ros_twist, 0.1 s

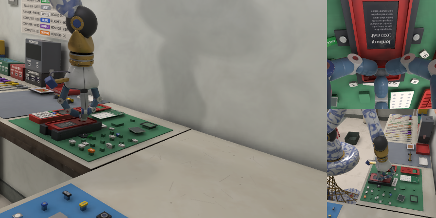R 443 -155 888, 12 5 -99, 57 82 11, 14, tips 0 -14 132, 13 7 133, -14 8 133. Base. Camera -83 -678 1122, 86 45 -24, 49 -86 13

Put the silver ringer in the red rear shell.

twist: {linear: {x: 0.000, y: 0.000, z: -0.017}, angular: {x: 0.00, y: 0.00, z: 0.00}}
gripper: {position: 0.000}
thumb: {thumb_x: 0.000, thumb_y: 0.000, thumb_z: 0.000}
index: {index_x: 0.000, index_y: 0.000, index_z: 0.000}
middle: {middle_x: 0.000, middle_y: 0.000, middle_z: 0.000}
cmd_vel: {linear: {x: 0.000, y: 0.000}, angular: {z: 0.00}}
